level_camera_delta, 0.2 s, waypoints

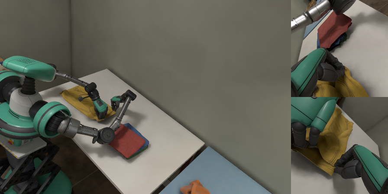R -23 1148 1267, -3 100 1, -78 -3 62, 0, tips 16 38 125, 22 53 126, 3 52 125, -13 47 122, -28 49 110. L -115 1144 1159, 3 100 6, -79 -2 61, 0, tips 15 -40 125, 21 -51 126, 5 -47 126, -13 -47 122, -28 -49 109. Base. Camera 1197, 11 61 78, 98 -18 0

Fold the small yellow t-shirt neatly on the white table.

R500496501t506544474i497474487m502487493r500501500l500500500 L499496501501500501500t506457475i497526487m501512493r500499500l500499500 B500500500
